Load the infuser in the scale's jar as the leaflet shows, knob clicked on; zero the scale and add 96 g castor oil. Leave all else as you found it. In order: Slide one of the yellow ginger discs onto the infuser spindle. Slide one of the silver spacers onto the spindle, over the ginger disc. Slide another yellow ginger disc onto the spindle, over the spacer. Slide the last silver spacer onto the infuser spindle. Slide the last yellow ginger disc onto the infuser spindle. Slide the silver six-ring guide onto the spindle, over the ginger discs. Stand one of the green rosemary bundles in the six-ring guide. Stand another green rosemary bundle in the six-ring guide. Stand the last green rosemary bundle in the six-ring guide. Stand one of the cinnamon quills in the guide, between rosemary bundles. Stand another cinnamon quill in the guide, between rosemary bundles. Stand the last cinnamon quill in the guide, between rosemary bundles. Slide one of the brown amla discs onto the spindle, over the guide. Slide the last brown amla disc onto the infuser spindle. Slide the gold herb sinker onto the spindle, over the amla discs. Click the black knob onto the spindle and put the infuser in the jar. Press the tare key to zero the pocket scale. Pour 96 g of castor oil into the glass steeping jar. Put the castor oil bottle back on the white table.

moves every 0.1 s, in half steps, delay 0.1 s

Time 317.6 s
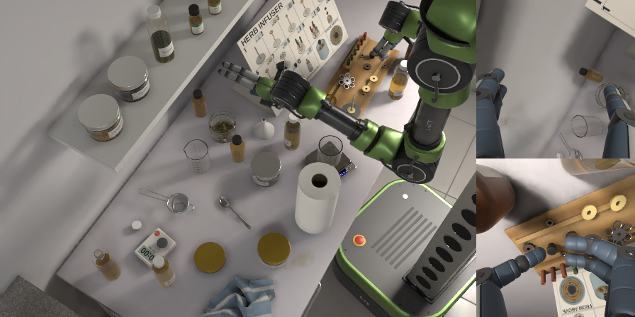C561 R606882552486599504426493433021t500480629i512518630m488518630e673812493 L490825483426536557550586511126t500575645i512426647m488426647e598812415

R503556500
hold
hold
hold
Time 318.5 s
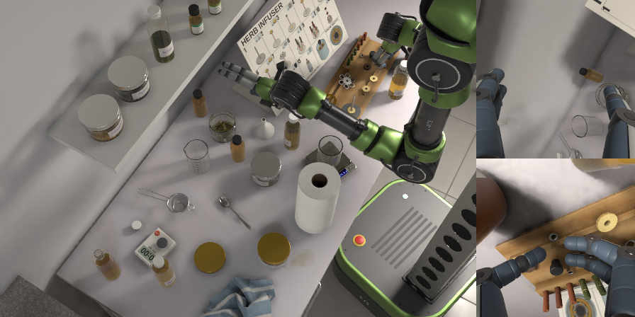C561 R606892552486599505426493434020t500481629i512518630m488518630e671812494 L490825483426536557550586511126t500575645i512426647m488426647e598812415

R504522498t500502501i500498501m500498501
Rt500501500i500499500m500499500
Rt500503498i500498499m500498499
Rt500501500i500499500m500499500
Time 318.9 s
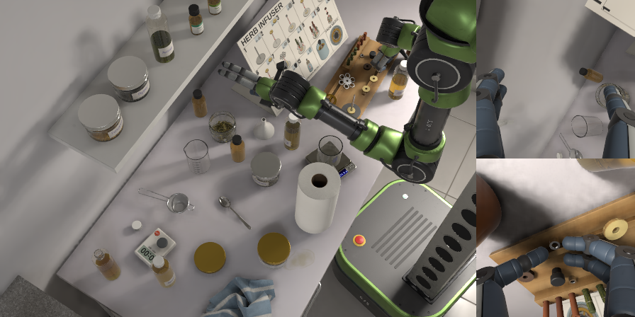C561 R606896552486599505426493433016t500483629i512516630m488516631e670812495 L490825483426536557550586511126t500575645i512426647m488426647e598812415

Rt500500501
hold
Rt500504501i500496501m500495501
Rm500495500
Rt500505500i500495500m500495500
Rt500505500i500495500m500494500
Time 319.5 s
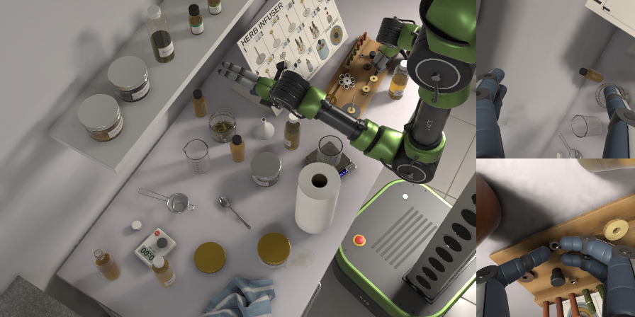C561 R606896552486599505426493433009t500486630i512513631m488512631e670812495 L490825483426536557550586511126t500575645i512426647m488426647e598812415

Rt500505500i500495500m500495500
Rt500506500i500495500m500495500
R500498500t500502498i500498498m500500499
R498492499t500503496i500497497m500499498
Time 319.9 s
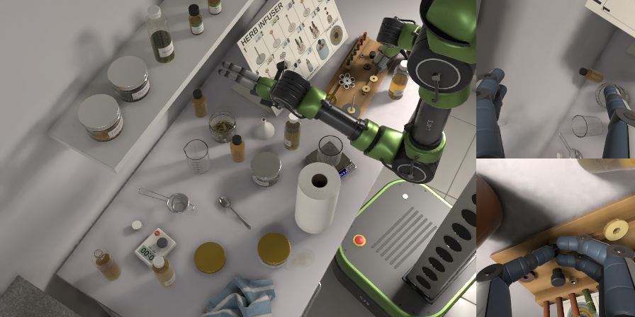C561 R606896552486599505426493434001t500490631i512510632m488506631e670812495 L490825483426536557550586511126t500575645i512426647m488426647e598812415

R497468500t500504496i500496496
R498426499t500504498i500496498
R498392496502498501500m500499500
R497374488500496500500t500502499
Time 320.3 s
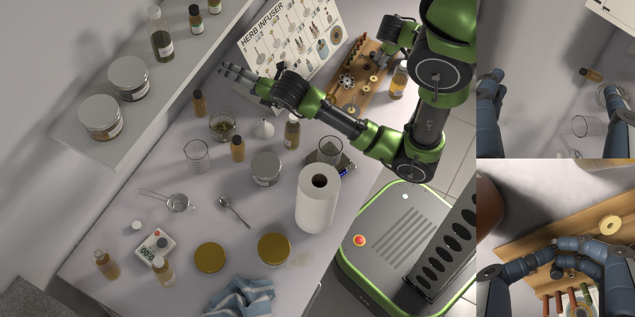C561 R606892552486599505426493434000t500491629i512510631m488506629e671812494 L489825483426536557550586511126t500575645i512426647m488426647e598812415

R482388470500490500500t500502499
R462422440498480499500t500503499
R441458414500470500500
R429480397500464500500t500503498i500495497
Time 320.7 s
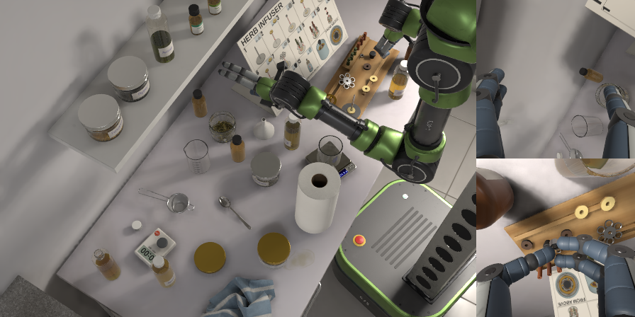C561 R603874548486599505429493430000t500491629i512510631m488505629e674812492 L490825483426536557550586511126t500575645i512426647m488426647e598812415

R425490392499460502500t500504498m500499500
R425494389497460500500i500494497
R426496387497460500500
R426496387499460502500
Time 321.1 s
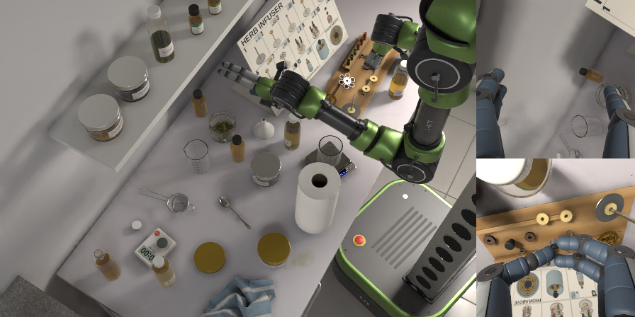C561 R591871531485599502445493417000t500491630i512510631m488504629e673812493 L490825483426536557550586511126t500575645i512426647m488426647e598812415

R425498389499462502500
R428502394499462502500
R441504414497470500500
R465504445
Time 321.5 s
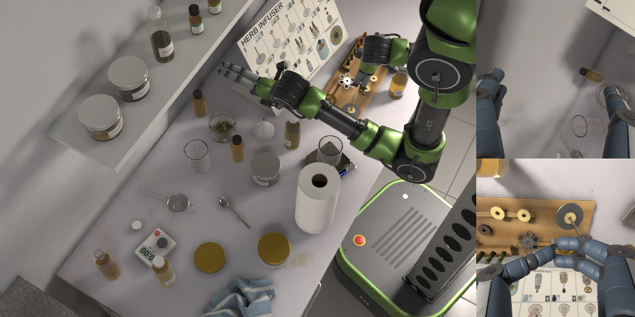C561 R579871513485599498464493407000t500491630i512510632m488504629e667812494 L490825483426536557550586511126t500575645i512426647m488426647e598812415

hold
R497500493500498500500t500502499i500495498m500501501
Rt500501499i500496498
hold
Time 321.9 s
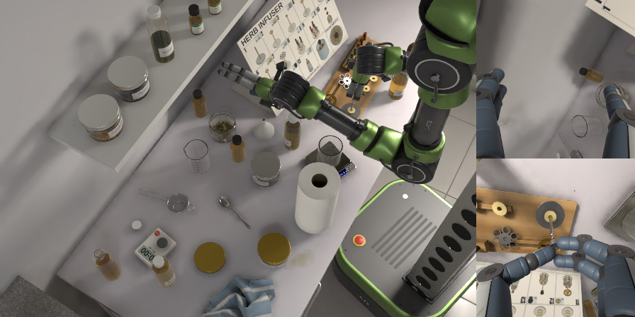C561 R574872507486599497472493404000t500491630i512510632m488504629e664812494 L489825483426536557550586511126t500575645i512426647m488426647e598812415

R503498500499498502500t500502499m500501500
R504500501498498506500
R506502502497496510500
R507502500497494515500
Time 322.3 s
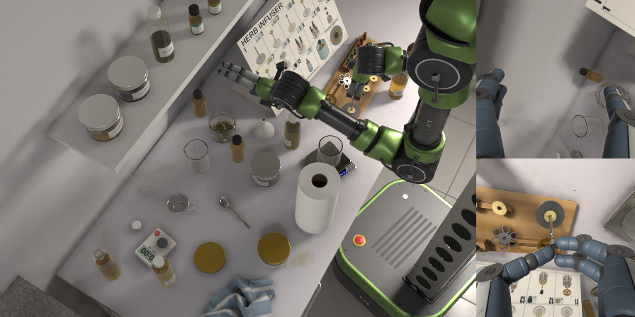C561 R574872507485599496473492404000t500490630i512510631m488505630e664812494 L489825483426536557550586511126t500575645i512426647m488426647e598812415

R509502501496492516500
R507502500496492516500
R506502502496494516500
R504506501
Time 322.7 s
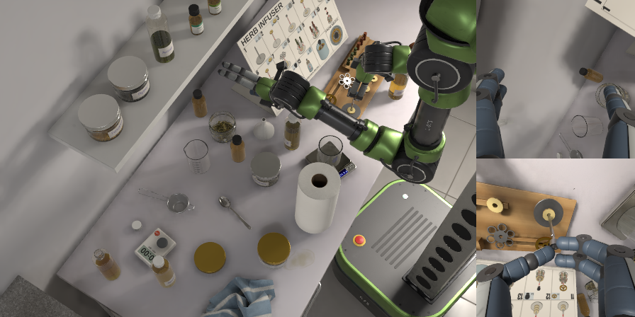C561 R575872507477597493477488403000t500490630i512510631m488506630e670812494 L490825483426536557550586511126t500575645i512426647m488426647e598812415

R503512500
R501516498
R501522498
R503536500
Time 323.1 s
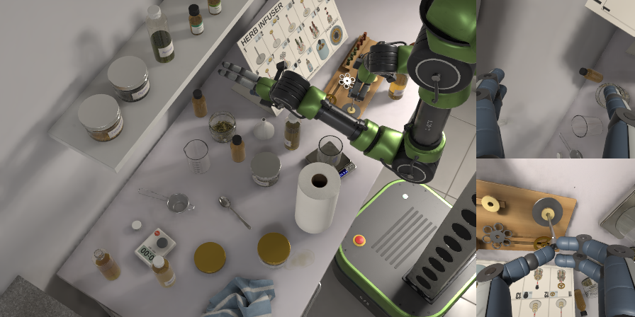C561 R575874507473596492479486403000t500490630i512510631m488506630e673812494 L490825483426536557550586511126t500575645i512426647m488426647e598812415

R503552500
R503568500
R503576500
R503574500
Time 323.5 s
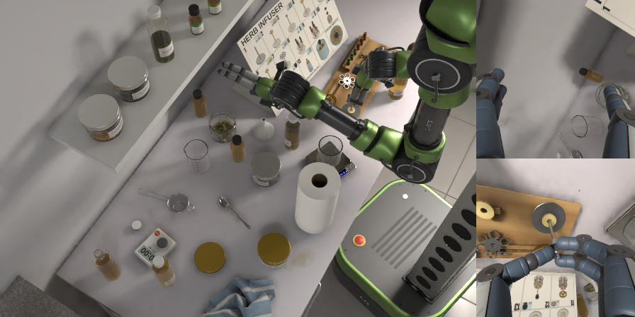C561 R575881507473596492479486403000t500491630i512510631m488506630e672812494 L490825483426536557550586511126t500575645i512426647m488426647e598812415

R503566500
R503544500t500502499
Rm500499500
Ri500499500
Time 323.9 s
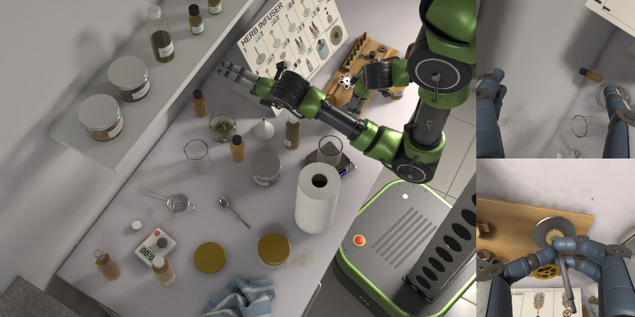C561 R575893507473596492479486403000t500493629i512507630m488506630e669812494 L489825483426536557550586511126t500575645i512426647m488426647e598812415

hold
hold
Rt500499500i500501500m500501500
R501498498t500493501i500506501m500507501
Rt500487501i500512501m500512500
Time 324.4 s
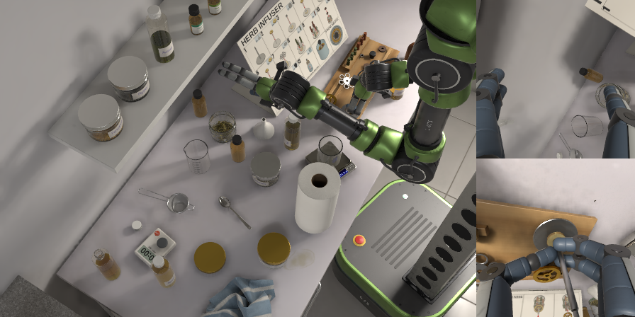C561 R575893507473596492479486403000t500493628i512506630m488506630e669812494 L490825483426536557550586511126t500575645i512426647m488426647e598812415

Rt500487501i500513501m500514501
Rm500510500
hold
hold
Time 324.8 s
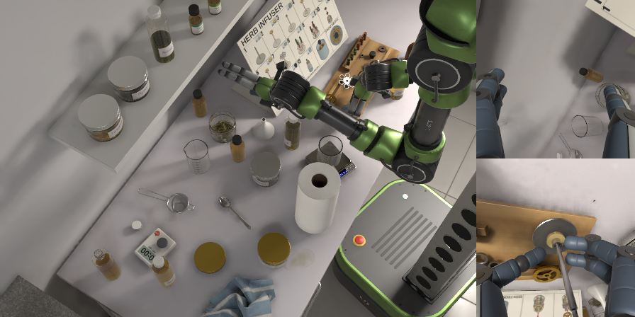C561 R575893507473596492479486403023t500479630i512519631m488519631e669812494 L490825483426536557550586511126t500575645i512426647m488426647e598812415

hold
R502496501
R502492501
R503468500
R503432500
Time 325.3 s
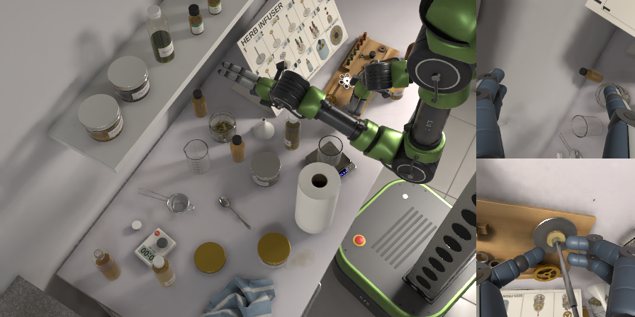C561 R575893507473596492479486403025t500479630i512520631m488521631e669812494 L490825483426536557550586511126t500575645i512426647m488426647e598812415

R503398500500498500500
R503380502
R512388514500496493500
R523410529501490486500
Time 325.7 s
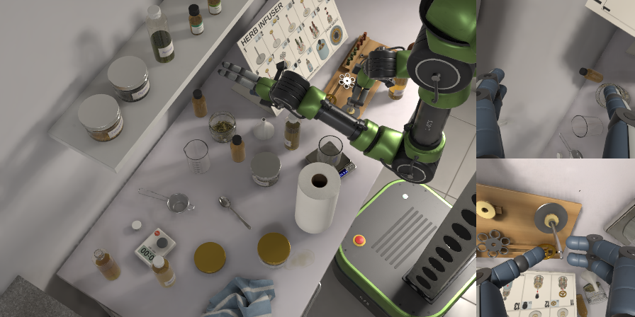C561 R575877507473596492480486403025t500479630i512520631m488521630e672812494 L490825483426536557550586511126t500575645i512426647m488426647e598812415

R538446550500486476500
R548482564501480468500
R554510573500478463500
R557524578501476461500
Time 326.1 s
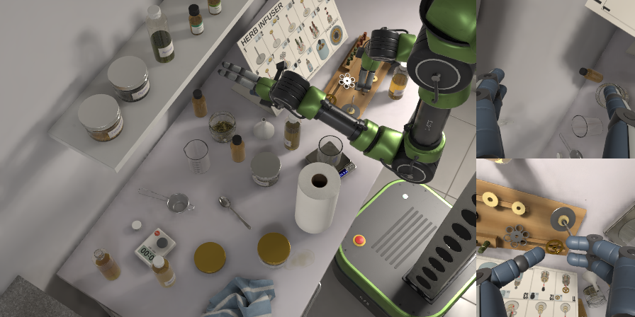C561 R581869515486599490486488402025t500479630i512520631m488521630e673812494 L490825483426536557550586511126t500575645i512426647m488426647e598812415

R557528578502476460500
R560530578502476460500
R557536575502478462500
R553546570501480464500
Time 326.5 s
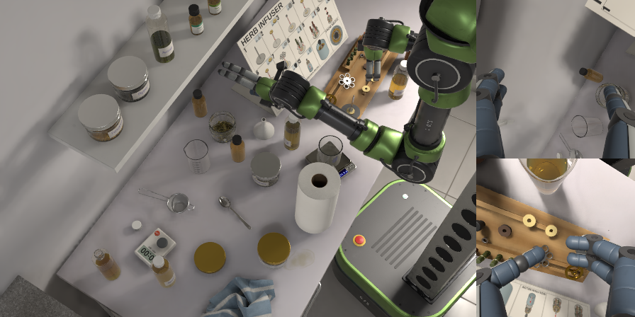C561 R591873528511599490498490401025t500479630i512520631m488521630e669812495 L490825483426536557550586511126t500575645i512426647m488426647e598812415

R544564556503484472500
R527582534
R514576515500494493500
R508550503
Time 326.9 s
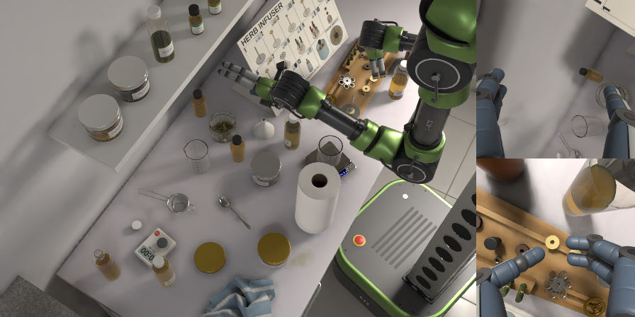C561 R598884537526596492504490401025t500479630i512520631m488521631e665812496 L490825483426536557550586511126t500575645i512426647m488426647e598812415

R503522500
R501506498502500501500
hold
hold
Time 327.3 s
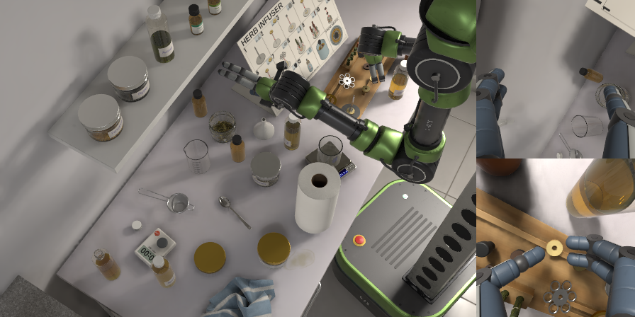C561 R598889537526596492505490401025t500479630i512520631m488521631e663812497 L490825483426536557550586511126t500575645i512426647m488426647e598812415

R501512498
R501526498
R500534500
R500534500
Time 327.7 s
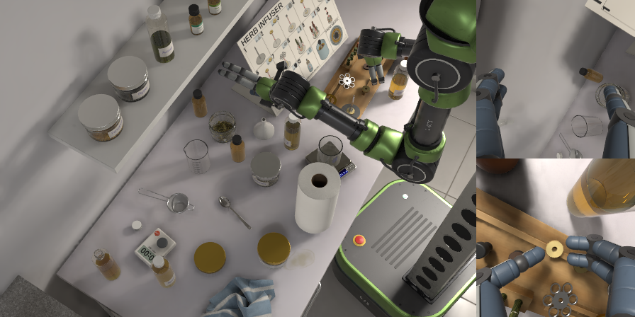C561 R598891537526596492505490401025t500479630i512520631m488521630e663811497 L490825483426536557550586511126t500575645i512426647m488426647e598812415

R503524500
hold
hold
hold
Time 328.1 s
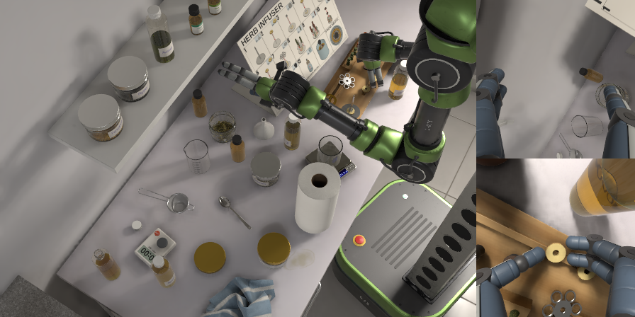C561 R598895537526596492505490401025t500479629i512520631m488521630e661811497 L490825483426536557550586511126t500575645i512426647m488426647e598812415

Rt500504500i500495500m500496500
Rt500505500m500490500
Rt500505500i500495500m500495500
R501500498t500505500i500495500m500495500
Rt500501500i500497499m500499499
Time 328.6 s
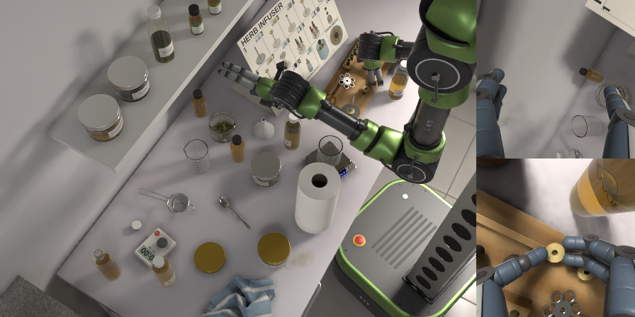C561 R598895537526596492505490401016t500483629i512516631m488516631e661811497 L490825483426536557550586511126t500575645i512426647m488426647e598812415

Rt500501499i500499499m500497499
Rt500503498i500499499m500495498
Rt500505497i500498498m500495497
hold
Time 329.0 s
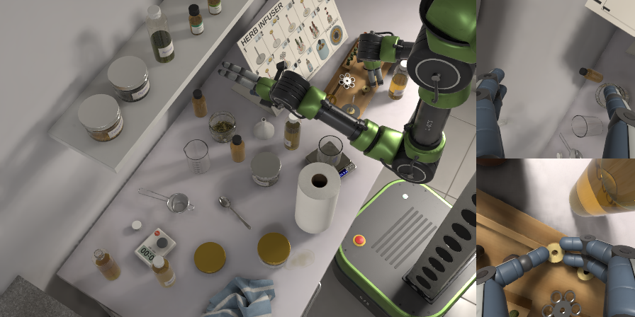C561 R598895537526596492505490401013t500484629i512513630m488516631e661811497 L490825483426536557550586511126t500575645i512426647m488426647e598812415

R500494500i500498499m500494497
R501482498
R500446497
R497414490500498500500
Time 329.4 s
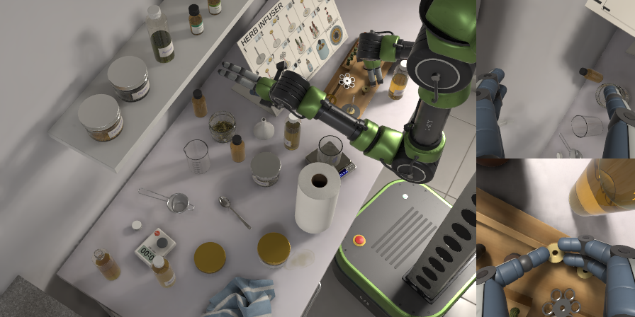C561 R598894537526596492505490401012t500484629i512511629m488516631e661811497 L490825483426536557550586511126t500575645i512426647m488426647e598812415

R481402469500490500500
R465412443500482500500
R445432419500474500500
R436448404500470500500
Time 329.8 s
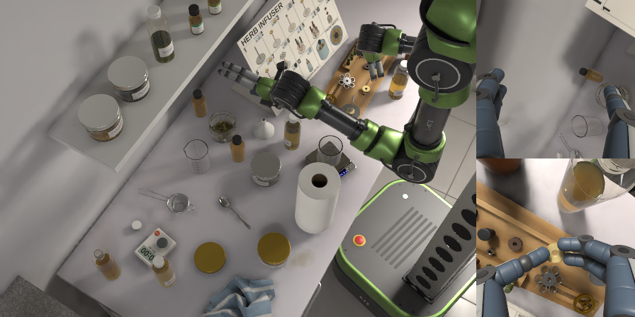C561 R594879531526596494511491401012t500484629i512511629m488516631e664812496 L490825483426536557550586511126t500575645i512426647m488426647e598812415

R430456395498466499500
R430462395498466499500
R437478403498468499500
R446492417500474500500
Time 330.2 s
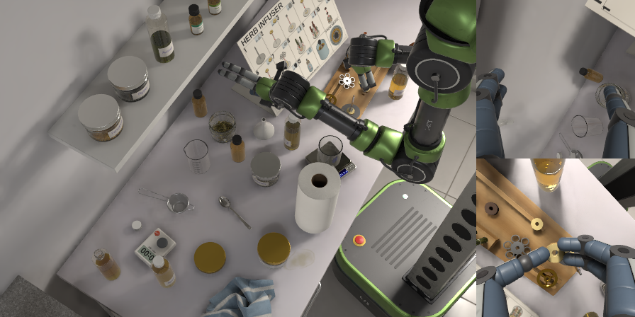C561 R582872515527596499530491405012t500484629i512511629m488516631e659811495 L489825483426536557550586511126t500575645i512426647m488426647e598812415

R465500445
R484502471499492502500t500504498
Rt500502499i500502501m500495498
Rt500501500
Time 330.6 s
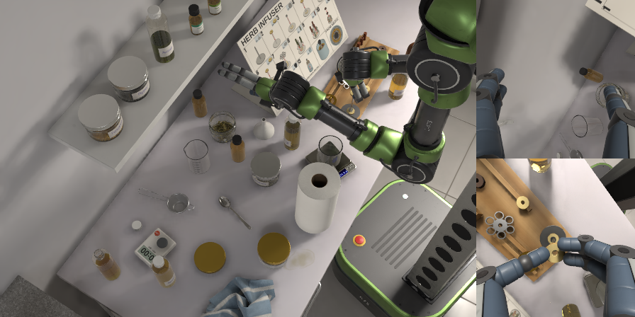C561 R576872506527596502538491408012t500484629i512511629m488516631e654810493 L489825483426536557550586511126t500575645i512426647m488426647e598812415

hold
hold
R502500501502500494500t500502499m500497499
R500502500503500490500
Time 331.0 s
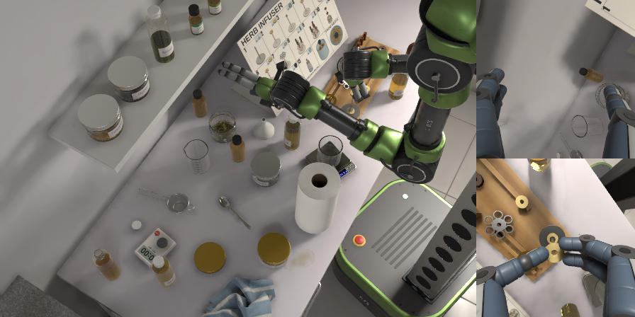C561 R577872506527596502539491408013t500483629i512512629m488515631e654810493 L490825483426536557550586511126t500575645i512426647m488426647e598812415

R498502499506498485500
R500504497506498485500
R501504498506498485500
R503506500506500485500
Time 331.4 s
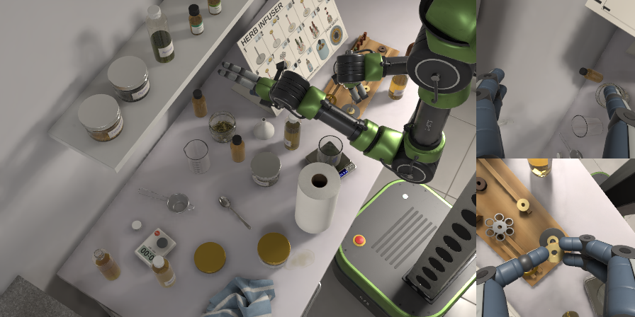C561 R576873506535594505538490408013t500484629i512512629m488515631e650809493 L489825483426536557550586511126t500575645i512426647m488426647e598812415

R502510501
R500518500502500494500
R503532500
R503544500
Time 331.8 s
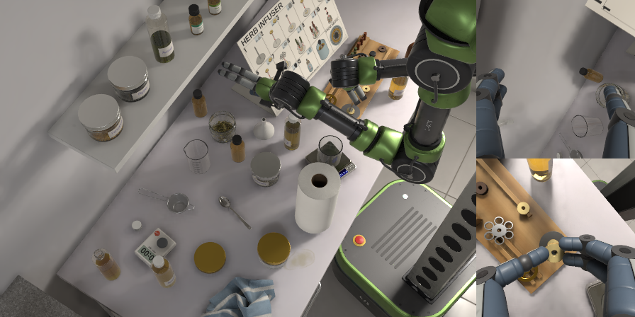C561 R576875506541591507538490408013t500484629i512512629m488515631e646808492 L489825483426536557550586511126t500575645i512426647m488426647e598812415

R503560500
R503572500
R503576500
R503568500t500503498m500496498
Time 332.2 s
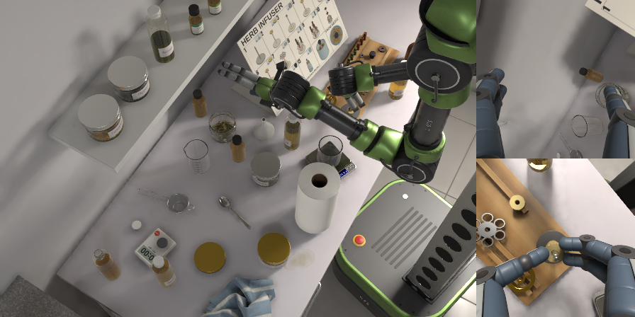C561 R577885506541591507538490408013t500484629i512512629m488515631e644808492 L490825483426536557550586511126t500575645i512426647m488426647e598812415

R501546498t500504498i500499500
hold
hold
Rt500502499i500501500
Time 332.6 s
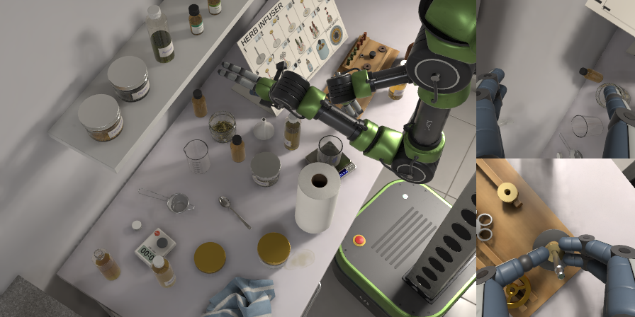C561 R576892506541591507538490408013t500484629i512512629m488515631e640807492 L489825483426536557550586511126t500575645i512426647m488426647e598812415

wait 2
Rt500501499m500498499
Rt500501500i500499500m500500501
Rt500498500i500501500m500502500
Rt500497500i500503500m500503500
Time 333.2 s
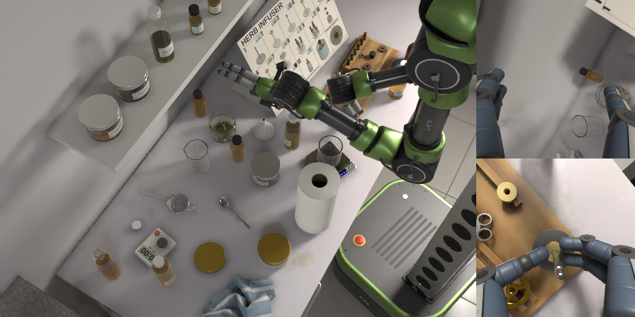C561 R576892506541591507538490408013t500484629i512513629m488515631e640807492 L489825483426536557550586511126t500575645i512426647m488426647e598812415

Ri500505500m500503499
hold
Ri500503501
hold
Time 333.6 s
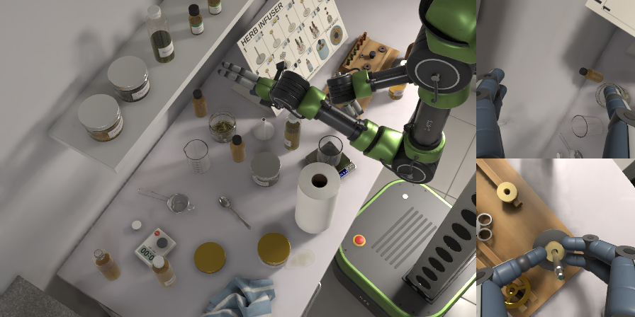C561 R576892506541591507538490408020t500481629i512517629m488518631e640807492 L489825483426536557550586511126t500575645i512426647m488426647e598812415

R502476501
R502436501
R503398502
R505376504500502503500
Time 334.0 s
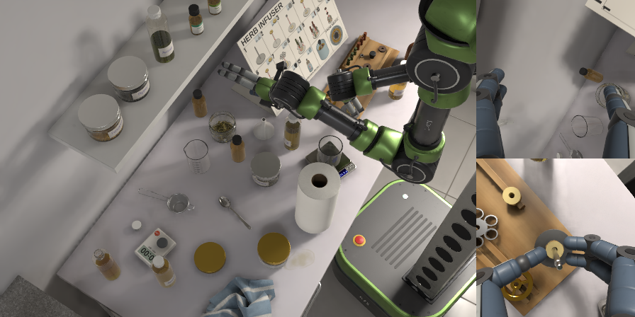C561 R576887506540591507538490408020t500481629i512518630m488519631e642807492 L489825483426536557550586511126t500575645i512426647m488426647e598812415

R508384516500508507500i500501500
R512412535498516513500
R515450555496524519500
R520488568494530525500
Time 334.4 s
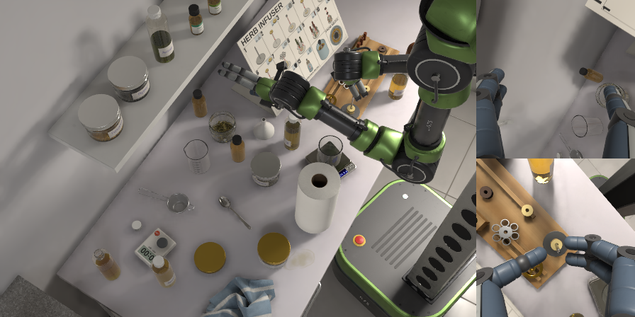C561 R577870510536593504534491406021t500481629i512518630m488519631e648809493 L490825483426536557550586511126t500575645i512426647m488426647e598812415

R521512574495534528500
R521524574495536531500
R521526574495536531500
R521526574495534531500
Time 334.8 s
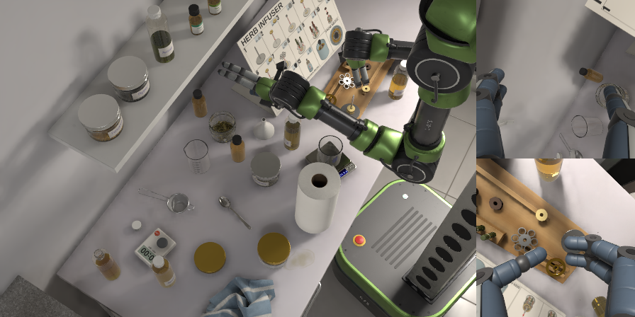C561 R579871521520598495517492402021t500481629i512519630m488519631e656811496 L489825483426536557550586511126t500575645i512426647m488426647e598812415

R521526574494534533500
R521528574495534531500
R519528573494534533500
R519528573495534531500
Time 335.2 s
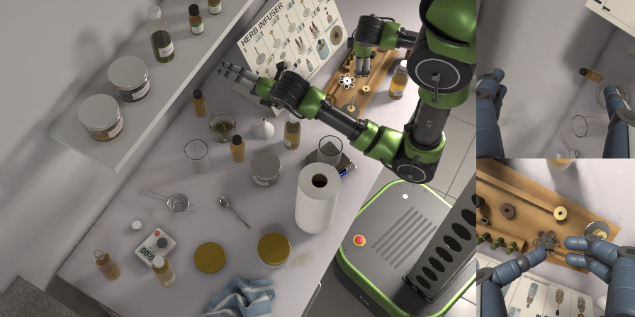C561 R582876533501599489499489401021t500481629i512519630m488519631e663811496 L490825483426536557550586511126t500575645i512426647m488426647e598812415

R519528573495534531500
R521528574495536531500
R521528574495536531500
R519528573497536532500
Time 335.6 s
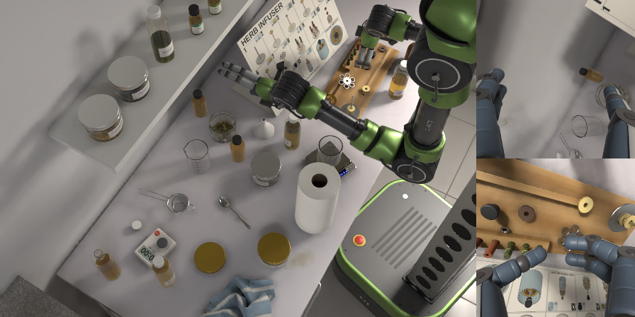C561 R584881545482597487482484403021t500481629i512519630m488519631e667812496 L490825483426536557550586511126t500575645i512426647m488426647e598812415

R519536566496532529500
R516548556497528525500
R512546541497520518500
R508530523499512512500
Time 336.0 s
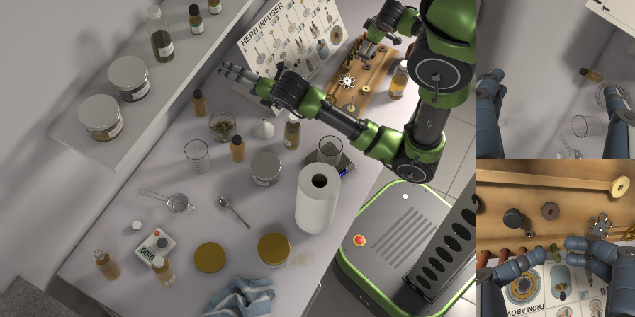C561 R587887556464593489468477408021t500481629i512519630m488519631e669812496 L490825483426536557550586511126t500575645i512426647m488426647e598812415

hold
hold
hold
hold
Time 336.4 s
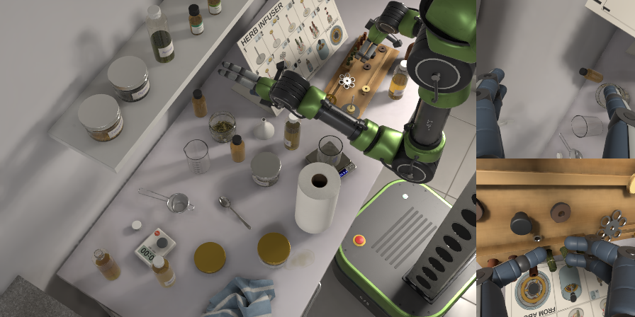C561 R587890558461591490465475410021t500481629i512519630m488519631e668812496 L490825483426536557550586511126t500575645i512426647m488426647e598812415

R500508500t500501500m500499500
R502518501t500503499i500498499m500498499
R502526501t500501500i500499500m500499500
R502526501t500502499i500498499m500498499
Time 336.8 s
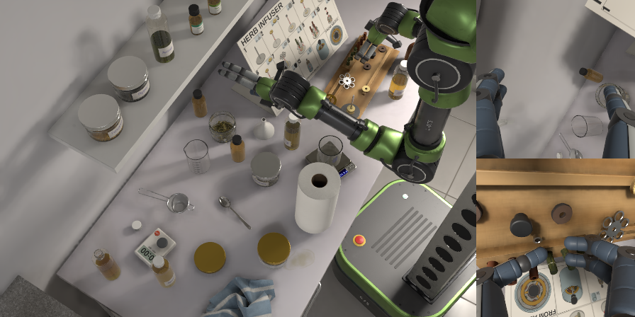C561 R587892558461591490465475409018t500482629i512518630m488518630e668812496 L490825483426536557550586511126t500575645i512426647m488426647e598812415

R502522501t500500501i500500501m500499500
R502516501t500502500i500499500m500498500
R503510500t500500501i500498501
Rt500501500i500499500
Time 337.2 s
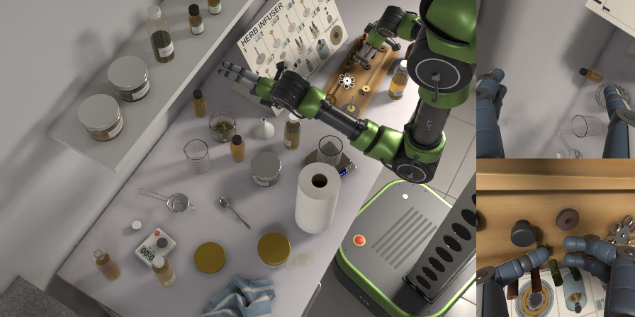C561 R587895559461591490465476409015t500485628i512517630m488516630e667812497 L490825483426536557550586511126t500575645i512426647m488426647e598812415

R502504494t500498502i500499500
R504504488
R506504485t500496503
R506504485t500496503
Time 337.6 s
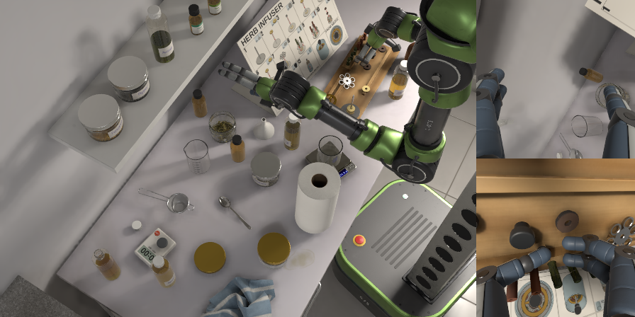C561 R587895558461592491465476409013t500486628i512516630m488515630e667812497 L490825483426536557550586511126t500575645i512426647m488426647e598812415

R504502488500500500500t500495503
hold
R504494495t500496503
R504486498500500497500
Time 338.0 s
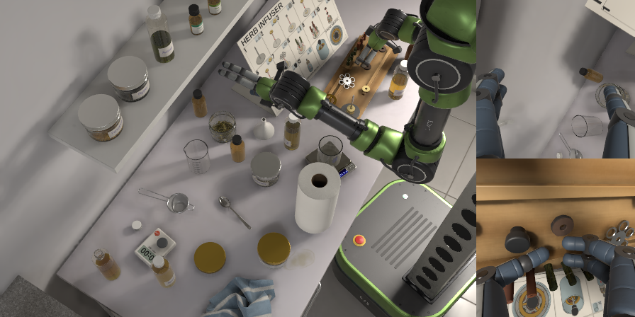C561 R588895557461592491465476409015t500484629i512516630m488515630e668812496 L490825483426536557550586511126t500575645i512426647m488426647e598812415

R504474501499498487500
R506464505499496474500t500499500
R506468509498494462500t500502498
R507476510500492456500
